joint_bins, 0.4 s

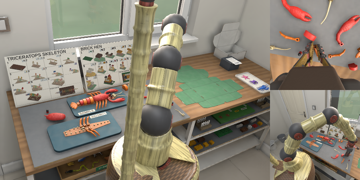R joints 56 35 29 79 0 37 -146, 389 -521 35, 0 0 -100, 100 1 0, 13. Torso joints 208. Base. Camera -407 604 1000, 56 -61 -56, -69 -72 9

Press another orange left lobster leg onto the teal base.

128 128 128 128 128 128 128 0 128 128 128 128
